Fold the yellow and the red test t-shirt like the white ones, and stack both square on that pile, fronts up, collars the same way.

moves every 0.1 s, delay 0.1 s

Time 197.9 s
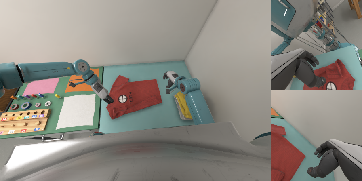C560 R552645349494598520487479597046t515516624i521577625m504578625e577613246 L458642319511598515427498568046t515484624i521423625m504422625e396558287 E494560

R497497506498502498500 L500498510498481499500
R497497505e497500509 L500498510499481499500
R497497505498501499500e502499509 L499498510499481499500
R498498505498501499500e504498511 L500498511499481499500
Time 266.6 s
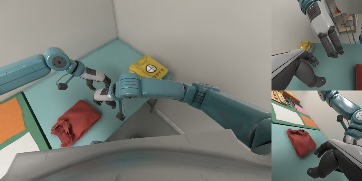C560 R466617297491600500406492532049t515515624i521579625m504579625e563591294 L454619321491600498404491475047t515484624i521422625m504421625e383562270 E494560

R492501501498517501500 L483501500496494499500
R492502501498517500500 L483501499497494499500
R492503501498517500500 L484501499497494500500
R492503500498517501500 L484502499497494500500
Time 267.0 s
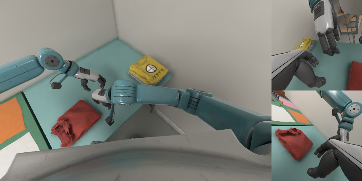C560 R463618298490600499416492553049t515515624i521578625m504579625e558595290 L447619321492599492406490468048t515484624i521422625m504421625e380561267 E494560

R492504500498517501500 L485502499496495500500
R492504500498517501500 L487503498496495500500
R492503500497517501500 L488503497497495500500
R493503500497517501500e484504491 L489503497497495500500
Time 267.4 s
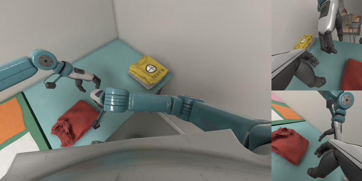C560 R460620298489599498431494572049t515515624i521578625m504579625e551599285 L441620320493599486409488461048t515484624i521422625m504421625e378560264 E494560

R493503500497517501500e485499496 L490502497498495500500
R493504500497516501500e486496501 L491502497498495500500
R493503500497516501500e486494503 L491503497498495500500
R494504500496517501500e487494503 L492503497497494500500
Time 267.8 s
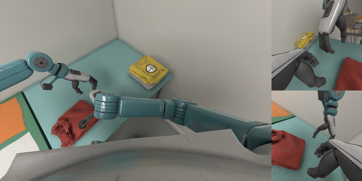C560 R457621298486599496451496587049t515515624i521578625m504579625e545599283 L437621319494598482412487455048t515484624i521422625m504421625e377560261 E494560

R494504499496517502500e487493503 L492503498497494500500
R494504499496516502500e487494502 L493505497497495500500
R494505499496516502500e487494501 L493506497498496500500
R494506499495516502500e486494501 L493506497498496500500
